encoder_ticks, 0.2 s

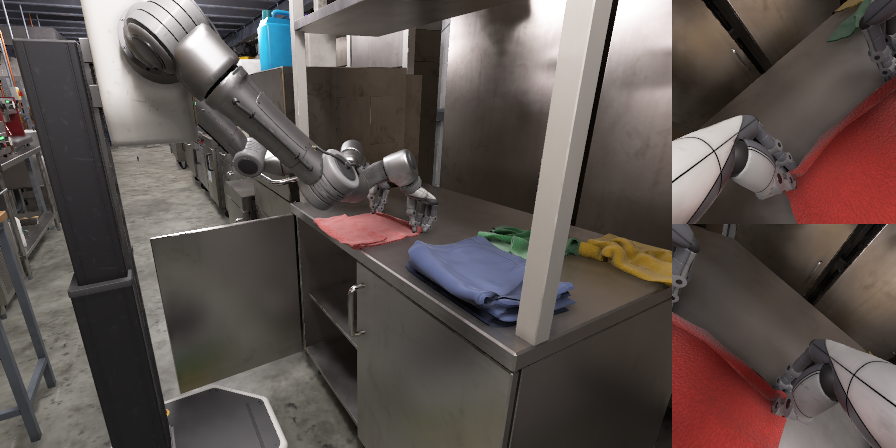R joints 41 14 -43 65 15 -60 43, 748 -96 878, -6 -1 -100, 99 8 -6, 4, tips 16 36 135, 26 57 136, 7 56 137, -11 54 132. L joints 36 11 -31 67 11 -63 32, 742 133 878, -6 1 -100, -99 9 6, 3, tips 16 -37 136, 26 -57 136, 7 -56 137, -11 -52 132. Torso joints 892. Base. Camera 15 -986 1280, 42 85 -32, 89 -45 -2
2510,2203,1558,2784,2222,1363,2533,4,16,36,135,26,57,136,7,56,137,-11,54,132,2456,2177,1696,2813,2174,1336,2409,3,16,-37,136,26,-57,136,7,-56,137,-11,-52,132,892,0,0,2048

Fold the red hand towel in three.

2509,2203,1558,2781,2222,1365,2533,0,19,60,127,22,44,131,6,47,132,-11,52,131,2454,2177,1695,2809,2174,1338,2409,0,19,-62,126,22,-41,130,6,-46,132,-11,-52,132,892,0,0,2048
